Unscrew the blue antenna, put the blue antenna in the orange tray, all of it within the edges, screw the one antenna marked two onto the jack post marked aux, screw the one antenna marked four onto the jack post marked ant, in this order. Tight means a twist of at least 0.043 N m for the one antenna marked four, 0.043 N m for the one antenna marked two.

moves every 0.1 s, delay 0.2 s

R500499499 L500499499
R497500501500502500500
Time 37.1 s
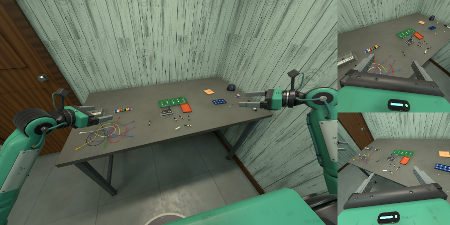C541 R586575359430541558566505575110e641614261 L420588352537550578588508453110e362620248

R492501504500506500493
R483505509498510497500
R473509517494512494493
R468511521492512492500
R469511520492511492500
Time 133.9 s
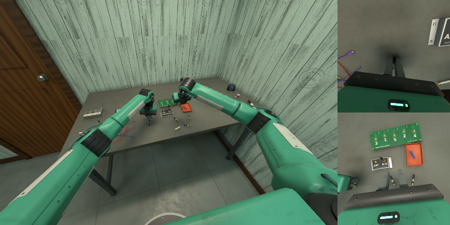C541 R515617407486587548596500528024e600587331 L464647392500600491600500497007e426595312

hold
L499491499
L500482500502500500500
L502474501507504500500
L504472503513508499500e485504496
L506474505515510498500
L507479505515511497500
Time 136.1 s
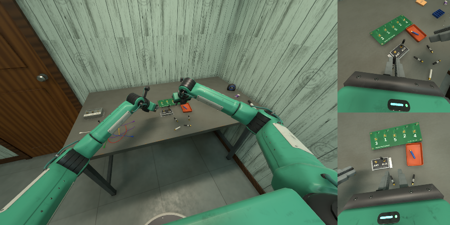C541 R515617407486587548596500528024e600587331 L479623407548564560579500438007e403611298

L509500507511510488500
L508499508511511488500e516513497
L509501508511511488500
L509502508510510488500
L508503507510510488500
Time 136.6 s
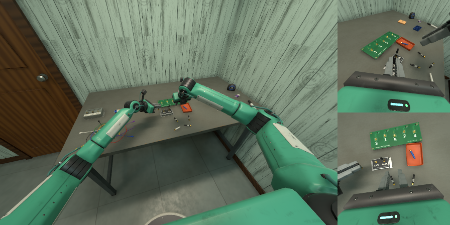C541 R515617407486587548596500528024e601587331 L483624412569541560566499425007e406616295

L507502506509509488500
L507503505507507490500
L505503503505505493500
L504502501503504495500
L502503501502502497500
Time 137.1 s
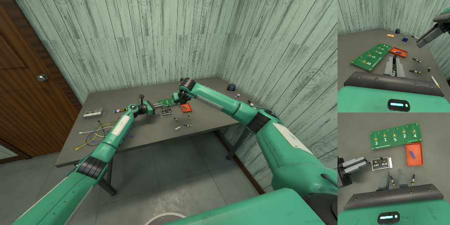C541 R515617407486587548596500528024e600587331 L487626416584515551552499415007e421620296

L502503501
L501503500
L501501499
hold
hold
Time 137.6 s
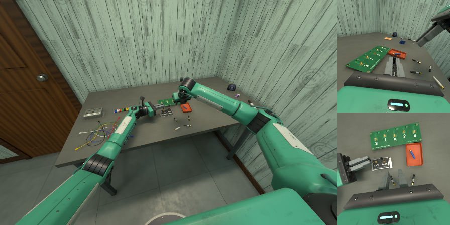C541 R515617407486587548596500528024e600587331 L489628417587509549549500413007e426619298

hold
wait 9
L500501500500501499500
L500504501499501499500
L501504501
L500502500
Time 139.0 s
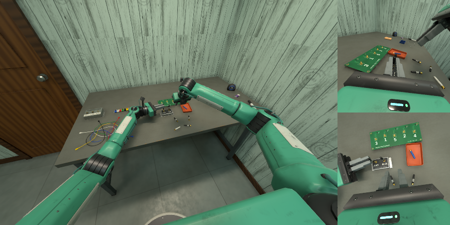C541 R515617407486587548596500528024e600587331 L489629418587508548549500413007e427618299

L499501499
L499501498
L500501498
L500501498
hold
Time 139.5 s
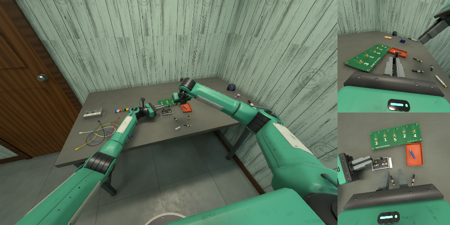C541 R515617407486587548596500528024e600587331 L489631418587508548548499412007e428617300

L499500499
L499501499500503500500
L499500499500505500500
hold
hold
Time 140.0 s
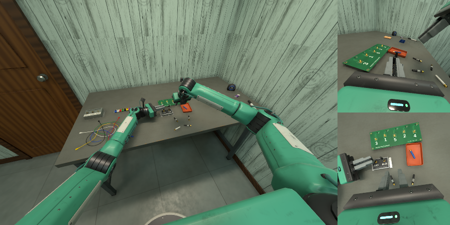C541 R515617407486586548596500528024e600587331 L490632419589508545546498411007e430614302

L499500499500500500500
hold
hold
L499499498500500500500
hold
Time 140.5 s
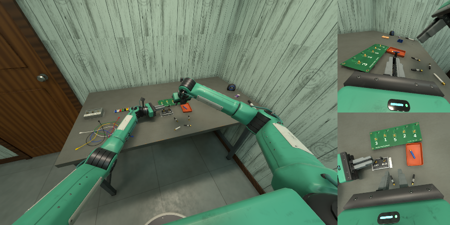C541 R515617407486587548596500528024e600587331 L490632418590508543543498410007e430613302

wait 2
L500499498500500500510
hold
L499498498
R499498499498498499500 L492495496
R497498499496494499500 L483492493500499500500
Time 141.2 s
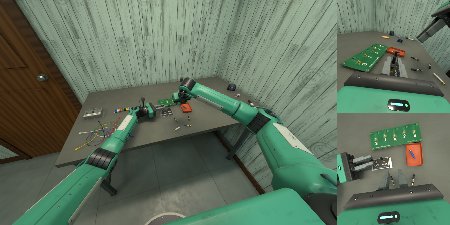C541 R515617407486587548596500528024e600587331 L490632418590508543543498410017e430614302

R493498501494490498500 L471488491500499501500
R490497502492486496500 L463484490499500502500
R487496503491484495500 L458482492499501503500
R486497504491485495500 L457482495499500504500
R485498505492485495500 L457482498498500505500
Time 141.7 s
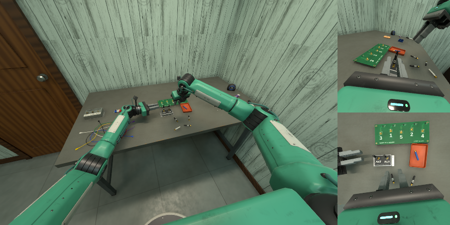C541 R512617408483592536590499544024e597585333 L476627415589511544544498410017e420617298

R484499505492484495500 L457484500497501506500
R484499505492484494500 L458484502497501507500
R484500505493485493500 L458484503497500508500
R483501505494485493500 L462485503497500507500
R483502505494484493500 L469488502498500507506
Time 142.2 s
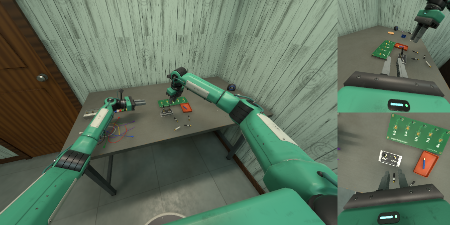C541 R504617411485598516573500569024e582579340 L453618415588522543544499410017e405610298

R484505505495484493500 L479492502498500506500
R484507505496484493500 L487495501498500505500
R485511505496483493500 L494497500
R485514505497483494500 L497498499500500502500
R488518503499485497500 L500498498500500501500
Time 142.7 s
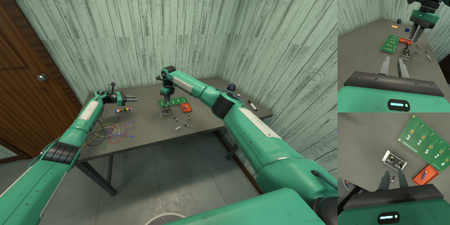C541 R495621415497600501546500589024e557572343 L440614417585533541544500410023e398600301

R492519502501487499500
R497517501501491500500
R498514499501494500500
R500510499500496500500 L501499499
R500505499500496500500
